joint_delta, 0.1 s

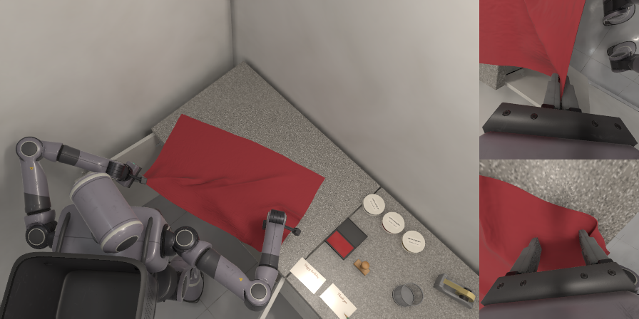R joints 84 126 -98 118 87 -78 -93, 162 -562 884, -1 0 -100, -99 10 1, 70. L joints 115 15 -112 121 -92 58 -15, 348 12 943, 22 -17 -96, -83 48 -28, 7. Torso joints 362. Camera -214 -472 2509, 39 4 -92, 6 -100 -1

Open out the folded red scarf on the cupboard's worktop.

R497502497498501498497512 L500500501499502501499493
